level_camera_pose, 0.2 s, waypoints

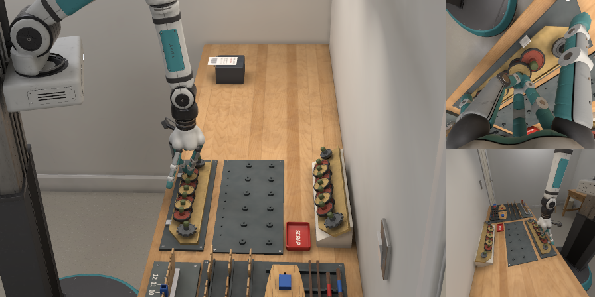R -142 1108 1707, 1 100 0, 98 -1 -19, 0, tips 0 -9 148, 105 -34 136, 6 1 150, -7 1 149, -106 -35 135. Base. Camera 1173, -2 52 85, 100 4 0
R465777677501600500598499481000t500500500i500500500m500500500r500500500l500500500 B500500500

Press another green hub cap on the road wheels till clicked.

R465776677499600500598500481000t500509496i504498497m492496497r508498496l497499498
